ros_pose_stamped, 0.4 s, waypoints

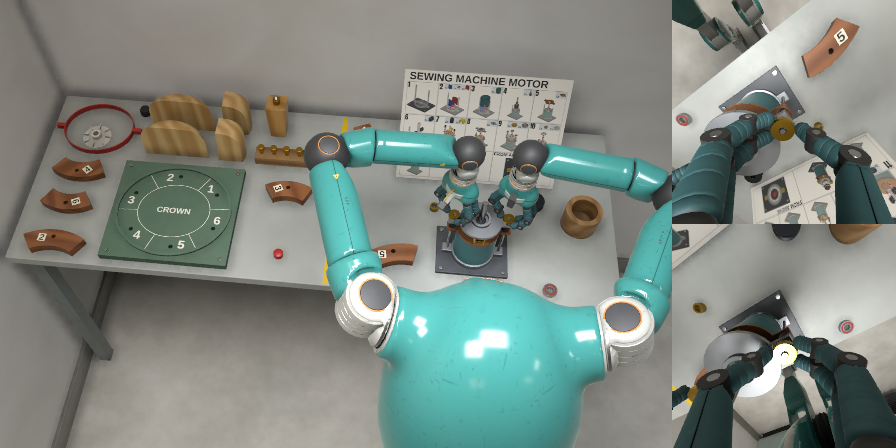R 416 -70 180, 0 0 -100, -43 -90 0, 21, tips 0 -21 146, 12 18 147, -12 18 147. L 414 58 179, 1 0 -100, 58 82 1, 22, tips 0 20 146, 12 -18 147, -12 -19 147. Base. Camera -562 209 1668, 52 7 -85, 12 -99 -1
right_pose: {position: {x: 0.4161, y: -0.0702, z: 0.1795}, orientation: {x: -0.976, y: 0.220, z: 0.000, w: 0.001}}
right_gripper: {position: 0.0214}
right_thumb: {thumb_x: 0.0000, thumb_y: -0.0205, thumb_z: 0.1458}
right_index: {index_x: 0.0115, index_y: 0.0180, index_z: 0.1471}
right_middle: {middle_x: -0.0115, middle_y: 0.0180, middle_z: 0.1472}
left_pose: {position: {x: 0.4142, y: 0.0583, z: 0.1785}, orientation: {x: 0.303, y: 0.953, z: 0.002, w: 0.002}}
left_gripper: {position: 0.0218}
left_thumb: {thumb_x: 0.0000, thumb_y: 0.0204, thumb_z: 0.1457}
left_index: {index_x: 0.0115, index_y: -0.0183, index_z: 0.1470}
left_middle: {middle_x: -0.0115, middle_y: -0.0188, middle_z: 0.1473}
base: {forward: 0.0000, left: 0.0000, turn_left: 0.000}

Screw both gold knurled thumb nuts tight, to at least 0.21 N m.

right_pose: {position: {x: 0.4168, y: -0.0705, z: 0.1793}, orientation: {x: -0.870, y: 0.493, z: 0.000, w: 0.000}}
right_gripper: {position: 0.0042}
right_thumb: {thumb_x: 0.0000, thumb_y: -0.0069, thumb_z: 0.1407}
right_index: {index_x: 0.0115, index_y: 0.0095, index_z: 0.1432}
right_middle: {middle_x: -0.0115, middle_y: 0.0085, middle_z: 0.1426}
left_pose: {position: {x: 0.4141, y: 0.0571, z: 0.1781}, orientation: {x: 0.570, y: 0.821, z: 0.002, w: 0.002}}
left_gripper: {position: 0.0043}
left_thumb: {thumb_x: 0.0000, thumb_y: 0.0060, thumb_z: 0.1404}
left_index: {index_x: 0.0115, index_y: -0.0084, index_z: 0.1435}
left_middle: {middle_x: -0.0115, middle_y: -0.0084, middle_z: 0.1432}
base: {forward: -0.0001, left: 0.0000, turn_left: 0.000}
